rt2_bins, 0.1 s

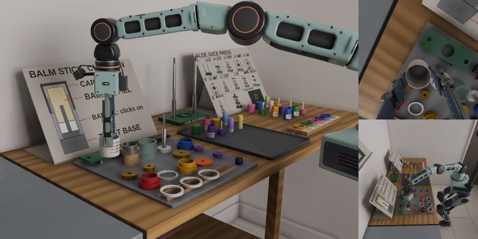R 545 476 107, 0 1 -100, 85 -53 0, 54. Base. Camera -430 937 441, 79 -56 -26, -58 -82 1

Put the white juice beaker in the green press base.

0 128 128 130 128 128 128 166 128 128 128
